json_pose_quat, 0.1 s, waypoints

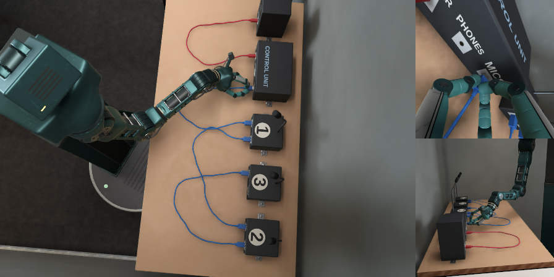R 365 456 48, 80 32 -50, 55 -71 43, 6, tips 0 -16 152, -2 -1 142, -13 8 151. Base. Camera 483 -72 1487, -10 18 -98, 87 49 0
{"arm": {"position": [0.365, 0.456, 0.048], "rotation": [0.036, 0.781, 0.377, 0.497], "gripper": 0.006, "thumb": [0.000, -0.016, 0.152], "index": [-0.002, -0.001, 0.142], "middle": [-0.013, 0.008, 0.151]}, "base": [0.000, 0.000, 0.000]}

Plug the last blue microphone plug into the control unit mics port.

{"arm": {"position": [0.367, 0.457, 0.048], "rotation": [0.032, 0.776, 0.380, 0.502], "gripper": 0.012, "thumb": [0.000, 0.010, 0.136], "index": [-0.015, -0.009, 0.131], "middle": [0.018, -0.011, 0.125]}}
